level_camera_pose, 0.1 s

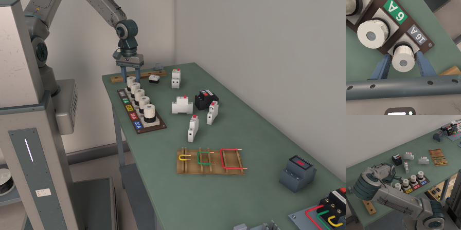R -184 515 1139, 0 100 0, -94 0 33, 52. Base. Camera 1378, 0 52 85, 100 0 0
R454629535500600500406500533052 B500500500

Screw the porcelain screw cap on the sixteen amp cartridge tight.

R454625534500600500405500531052
